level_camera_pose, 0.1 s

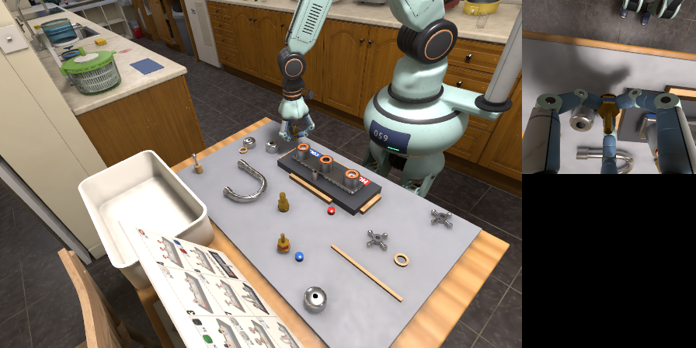R 49 556 805, 0 100 0, 28 0 -96, 20, tips 0 -19 131, 16 8 132, -14 9 132. Base. Camera 1472, -8 66 75, 99 12 0
R512639451500600500528500404020t500500500i500500500m500500500 B500500500

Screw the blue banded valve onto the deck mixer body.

R513632446500600500525500403006t500510494i484494490m514490489
